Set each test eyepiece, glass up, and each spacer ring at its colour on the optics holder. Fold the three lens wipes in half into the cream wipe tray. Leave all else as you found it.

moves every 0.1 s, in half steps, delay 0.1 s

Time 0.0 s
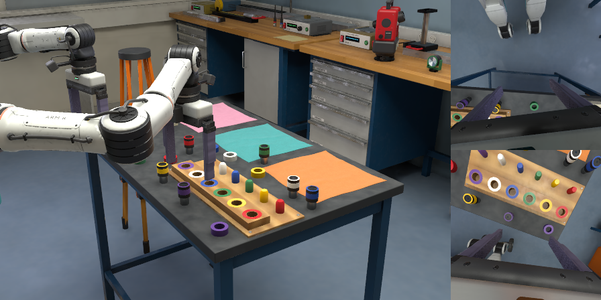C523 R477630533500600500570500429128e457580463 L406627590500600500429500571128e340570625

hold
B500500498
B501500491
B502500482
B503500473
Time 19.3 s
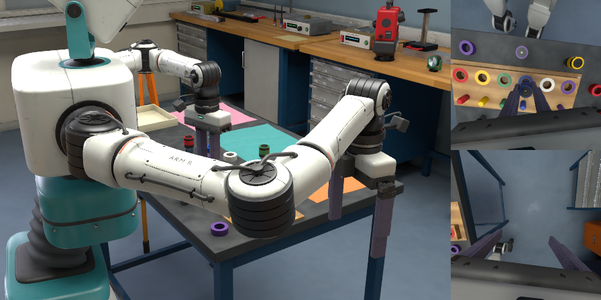C523 R559630458500600500535500406128e512580402 L488648568500600500427500568031e441582627

L500508500
L500508500
L500508500
L500508500
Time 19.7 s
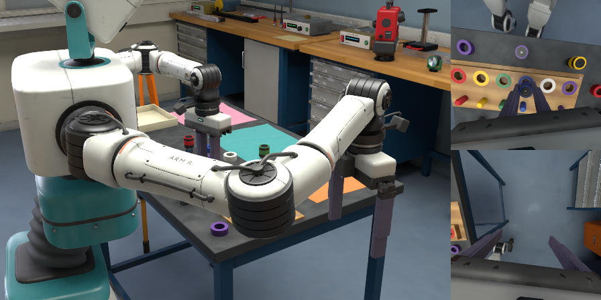C523 R559630458500600500535500406128e512580402 L488650568500600500427500568031e441583627

L500508500
L500508500
L500508500
L500508500
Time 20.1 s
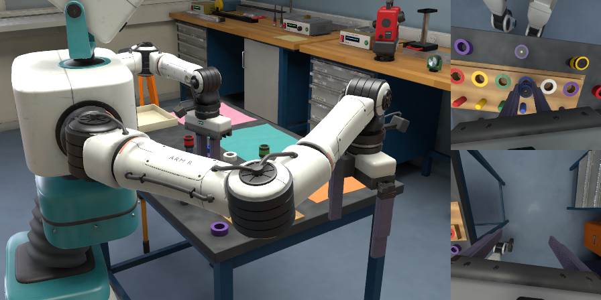C523 R559630458500600500535500406128e512580402 L488652568500600500427500568031e441584627

L500508500
L500508500
L499508498
L499508498
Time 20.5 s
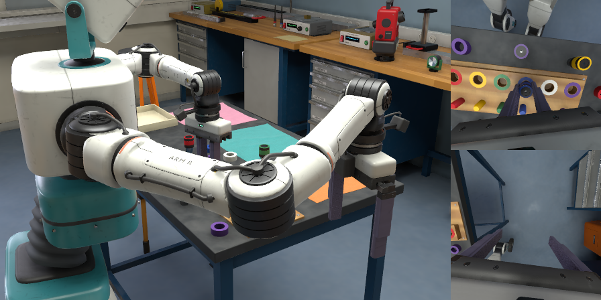C523 R559630458500600500535500406128e512580402 L488654568500600500427500568031e441585627

L500508500
L500506500
hold
L500500500
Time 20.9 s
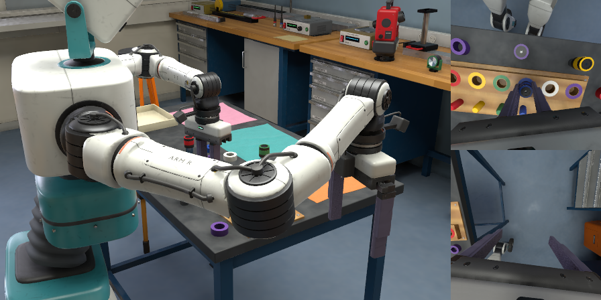C523 R559630458500600500535500406128e512580402 L488655568500600500427500568031e441585627

hold
hold
hold
hold
hold
L500500500500500500519
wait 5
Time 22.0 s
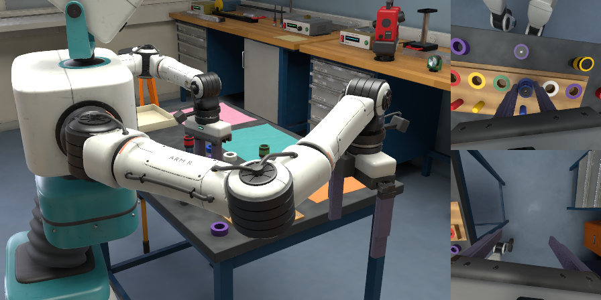C523 R559630458500600500535500406128e512580402 L488655568500600500427500568050e441585627

hold
hold
L500488500
L500474500
L500458500
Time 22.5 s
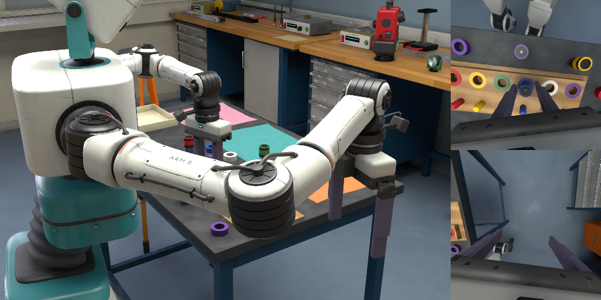C523 R559630458500600500535500406128e512580402 L488652568500600500427500568050e441584627

L497448497500500500503
L481448481
L464456465500500500506
L451474453
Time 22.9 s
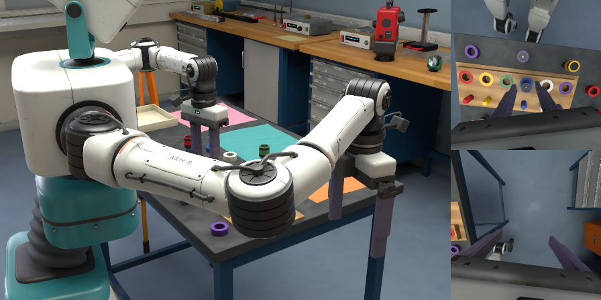C523 R559630458500600500535500406128e512580402 L484641564501600500427501568056e442579626

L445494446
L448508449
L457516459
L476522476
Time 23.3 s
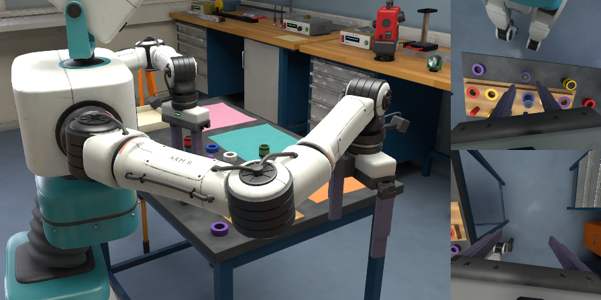C523 R559630458500600500535500406128e512580402 L473642553501600500427501568056e447580624

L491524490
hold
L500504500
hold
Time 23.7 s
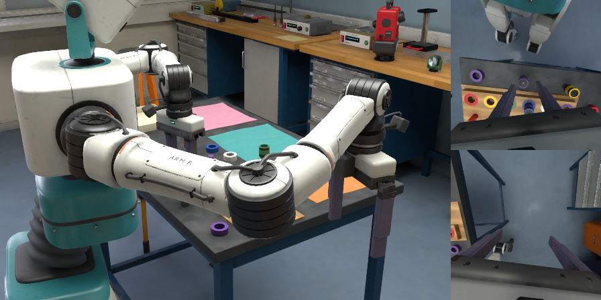C523 R559630458500600500535500406128e512580402 L472645552501600500427501568056e447582623

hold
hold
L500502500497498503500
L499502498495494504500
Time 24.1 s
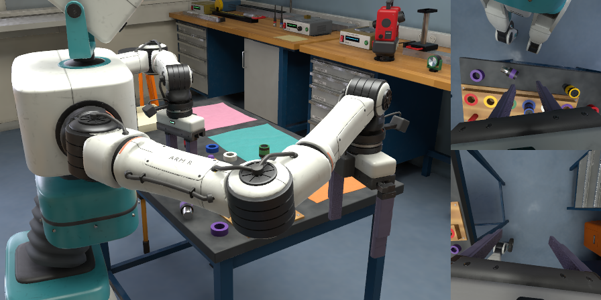C523 R559630458500600500535500406128e512580402 L472645552500600499426501568056e447582623

L501502497490488503500
L501504496486482502500
L499506496485478505500e467506521
L498506494481478506500
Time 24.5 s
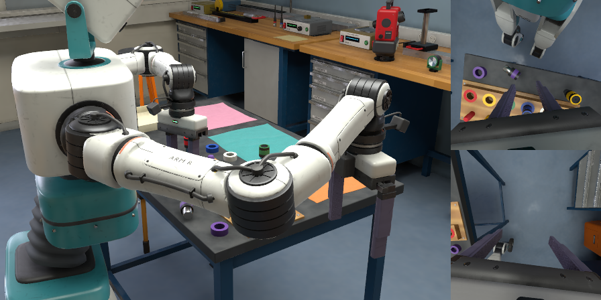C523 R559630458500600500535500406128e512580402 L472646551498599489418504557056e442584626

L500506494481476506500
L500506494481474506500
L502506493479476507500
L502506493479476507500
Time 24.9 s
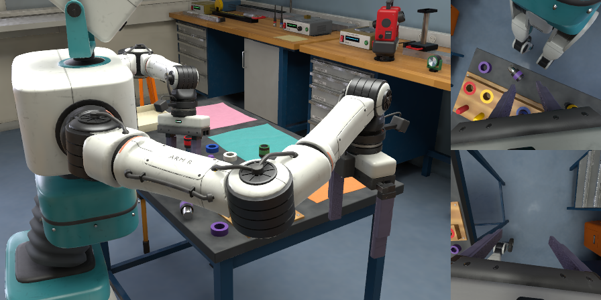C523 R559630458500600500535500406128e512580402 L472647550496596474409508540056e433587630

L501506496481476506500
L501506496481474506500
L502504493480474504500
L503504495480476504500
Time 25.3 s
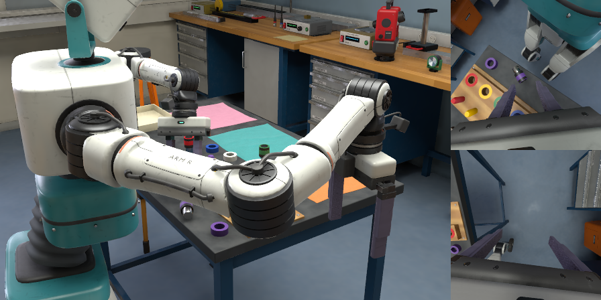C523 R559630458500600500535500406128e512580402 L472648549498592461403508523056e426589632

L503504495481476506500
L503504495479476507500
L503504495479476507500
L503504495481476506503
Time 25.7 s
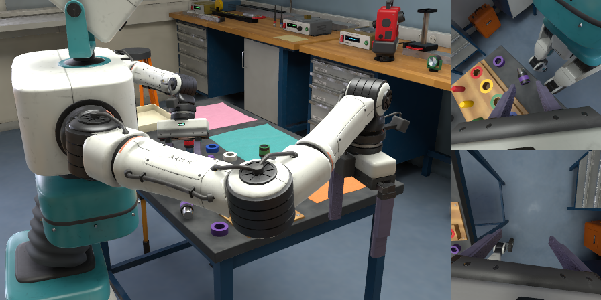C523 R559630458500600500535500406128e512580402 L473649547504584446400505501056e414591634

L503504497483478506500
L501502497485482505500
L501502497490486503500
L501502497494490502503
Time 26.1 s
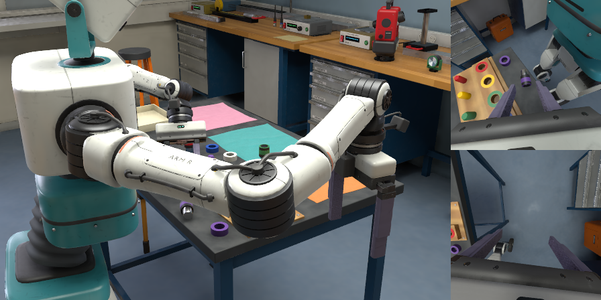C523 R559630458500600500535500406128e512579402 L473650547509578438401501488059e409591635

L502502499496496501500
hold
hold
hold
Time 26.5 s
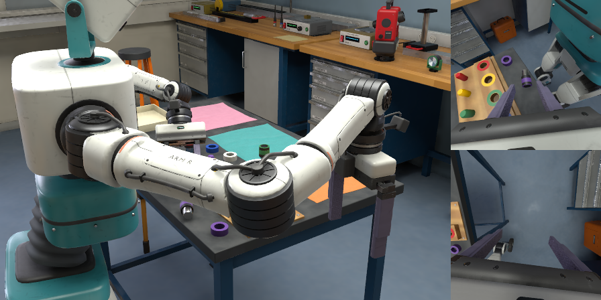C523 R559630458500600500535500406128e512579402 L473650547510577437401500485059e407591635

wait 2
L499502498
L501504496
L500506494
L500508494
L500508494
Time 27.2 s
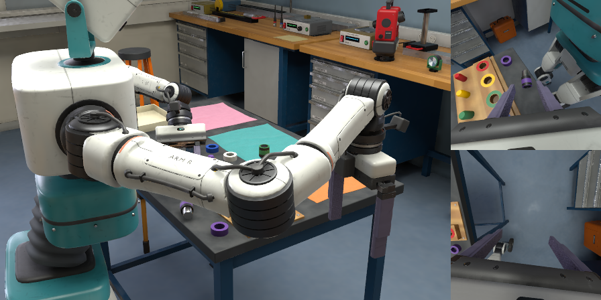C523 R559630458500600500535500406128e512579402 L473652545510577437401500485059e408592635

L500508494
L500508494
L500508494
L502508493
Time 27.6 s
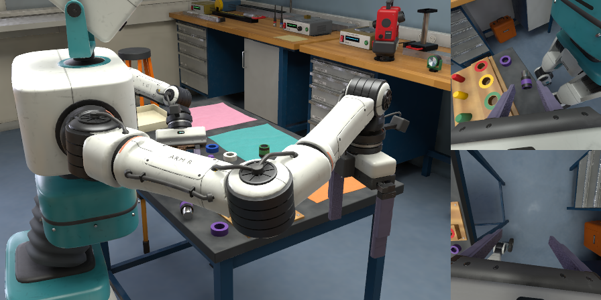C523 R559630458500600500535500406128e512579402 L474653544510577437401500485059e409593634

L502508493
L502508493
L500508494
L500508494
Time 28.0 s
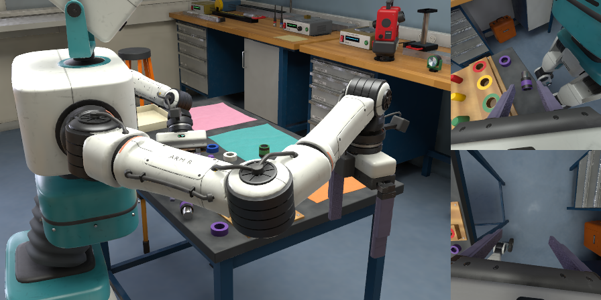C523 R559630458500600500535500406128e512579402 L474655542510577437401500485059e411594634

L500508494
L502508493
L502508493
L500508494
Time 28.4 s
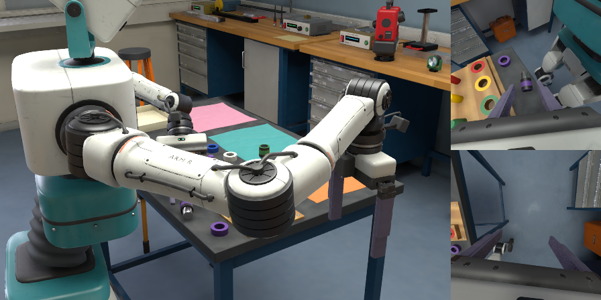C523 R559630458500600500535500406128e512579402 L474657541510577437401500485059e412596634

L500508494
L499508492
L499508492
L500506494
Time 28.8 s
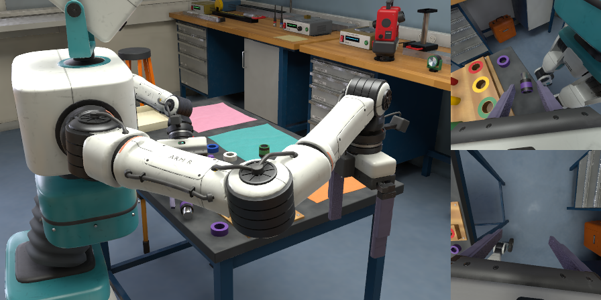C523 R559630458500600500535500406128e512579402 L474659539510577437401500485059e413597633

L503506495
L503506495
hold
hold
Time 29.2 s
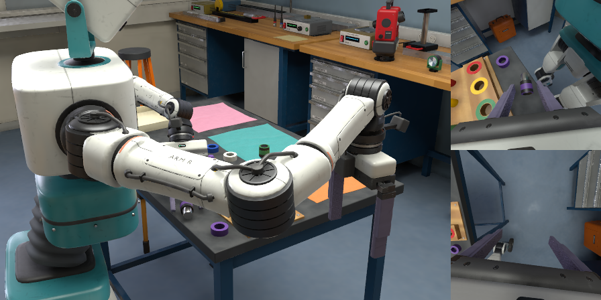C523 R559630458500600500535500406128e512579402 L474660538510577437401500485059e414598633

hold
L500500500500500500493
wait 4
L500500500500500500493
hold
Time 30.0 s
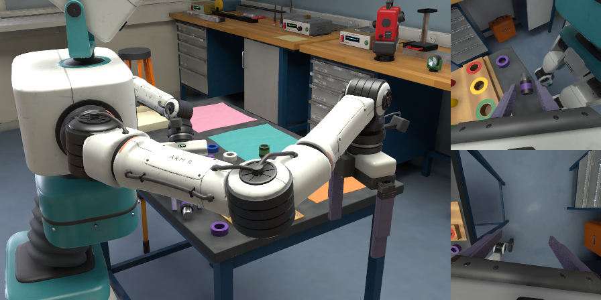C523 R559630458500600500535500406128e512579402 L474660538510577437401500485045e414598633

L500500500500500500493
hold
L500500500500500500493
hold
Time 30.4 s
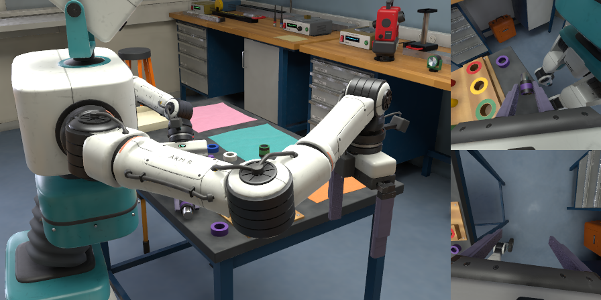C523 R559630458500600500535500406128e512579402 L474660538510577437401500485031e414598633

L500500500500500500493
hold
L500500500500500500493
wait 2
L499496503
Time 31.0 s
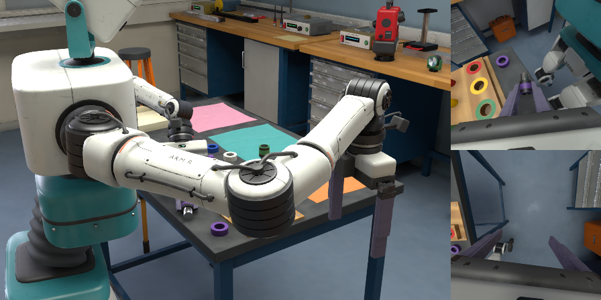C523 R559630458500600500535500406128e512579402 L474660538510577437401500485030e414598633

L499494504
L500490506
L499486509
L497482511
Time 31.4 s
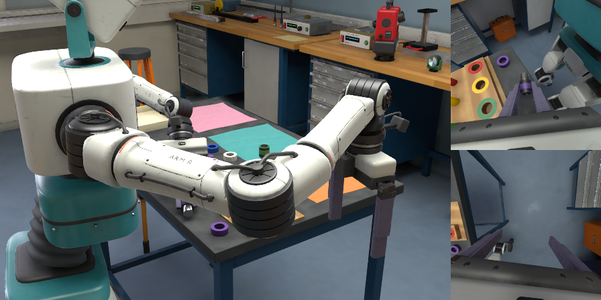C523 R559630458500600500535500406128e512579402 L474658540510577437401500485030e413596633

L498478513
L499478515499496503500
L499480515498492507500
L498480513497486511500
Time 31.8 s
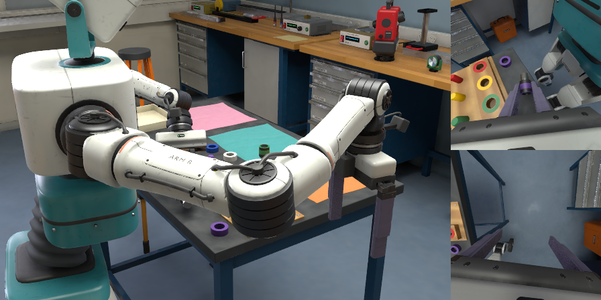C523 R559630458500600500535500406128e512580402 L474653543510577436402498482030e410594634

L499480515496480514500
L499480515495476518500e485480505
L499480515494474521500
L500480515495474523500
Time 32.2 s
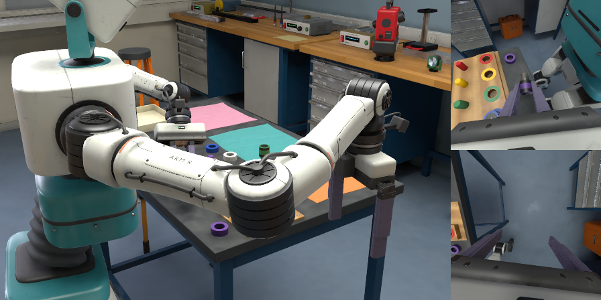C523 R559630458500600500535500406128e512580402 L473649546511576436408484465030e406590635

L499480515495474523500
L499480515495472523500
L499480515495472523500
L499480515495474523500
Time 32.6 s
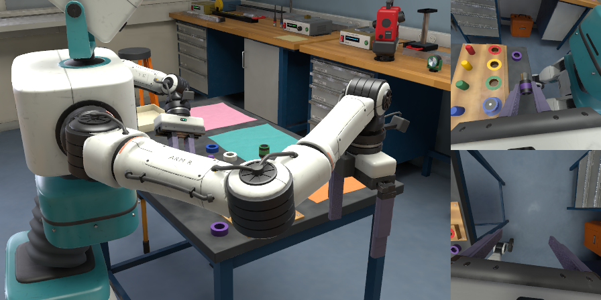C523 R559630458500600500535500406128e512580402 L473644550512575435421467448030e403588636

L499482517493474523500
L500482519493472523500
L499482517494474521500
L499482517495474523500
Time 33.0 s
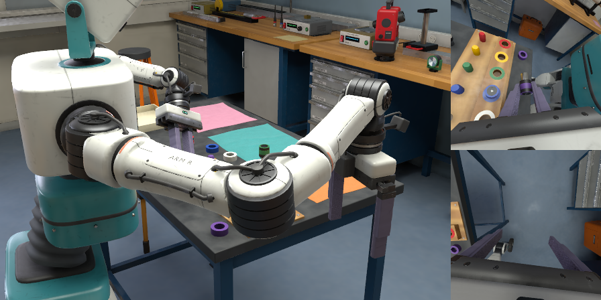C523 R559630458500600500535500406128e512580402 L473640553512574433441452436030e399586636

L499482517495474523500
L499482517495474523500
L499482517493474523500
L499482517493474523500
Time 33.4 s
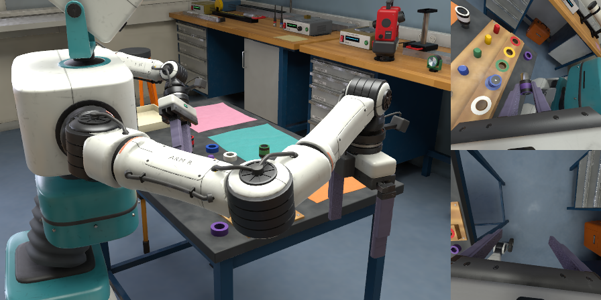C523 R559630458500600500535500406128e512580402 L472636557513573432464440429030e396584636

L502482518495474523500
L500484519495474523500
L498484520493474525500
L500484519493474525500
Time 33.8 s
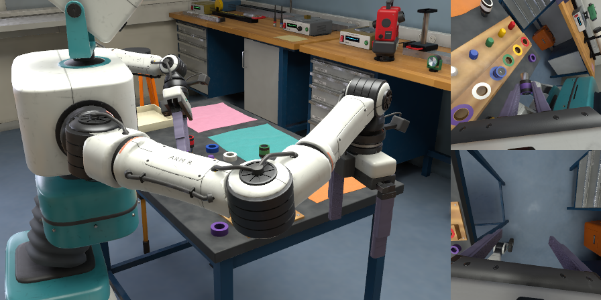C523 R559630458500600500535500406128e512580402 L472632561514572432491432427030e393582635

L500486521495474523500
L498488521495474523500
L498490521493474523500
L499492523493474523500
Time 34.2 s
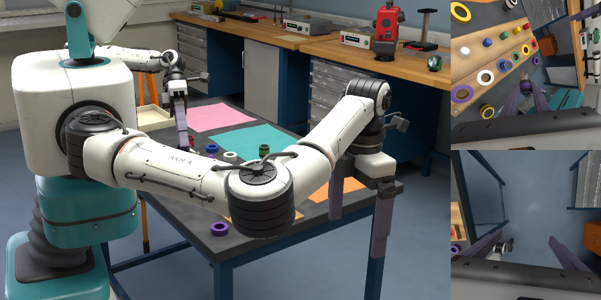C523 R559630458500600500535500406128e512580402 L472630566515571431518429432030e390581635

L499494523493476525500
L499494523493476525500
L499496523493474523500
L497498524493474523500
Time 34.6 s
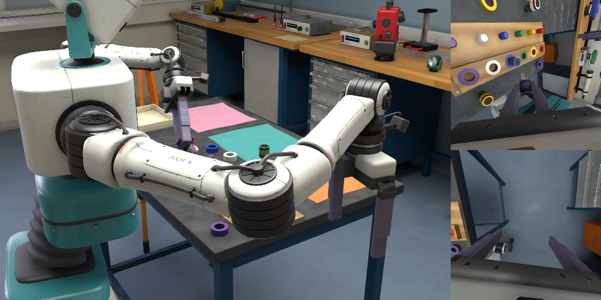C523 R559630458500600500535500406128e512580402 L472628571515569430544432442030e388580634

L497500524493476525500
L498502526493476525500
L500502525493474525500
L497504524493474525500
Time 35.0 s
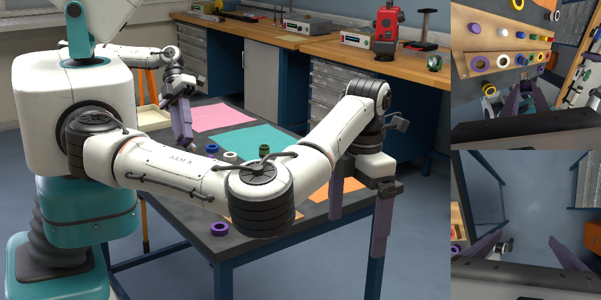C523 R559630458500600500535500406128e512580402 L471629577516568429567439457030e386580634

L497504524493476525500
L499504523493476523500
L499506523493476523500
L497506524493476525500
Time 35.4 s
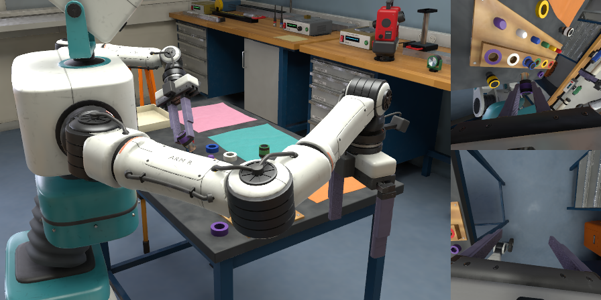C523 R559630458500600500535500406128e512580402 L471630582517567428583451474030e385580634

L499506523493476525500
L499506523493476525500
L499506523491476526500
L499506523491476526500
